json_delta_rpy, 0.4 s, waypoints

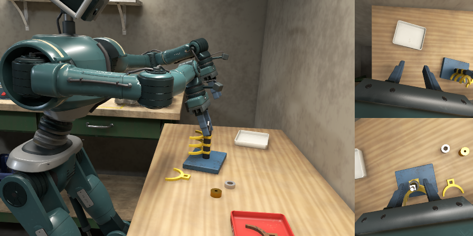R 475 78 122, 36 -4 -93, -13 -99 0, 48. L 487 339 194, 43 -6 -90, -12 -99 0, 48. Base. Camera 539 -948 441, -16 95 -27, 98 17 4

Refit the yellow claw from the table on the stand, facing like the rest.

{"right": {"position": {"x": -3.7, "y": -10.3, "z": 49.0}, "rotation": {"roll": 0.0, "pitch": 0.1, "yaw": 0.0}}, "left": {"position": {"x": 0.1, "y": 0.0, "z": 0.0}}, "base": {"forward": -0.2, "left": -0.1, "turn_left": 0.0}}
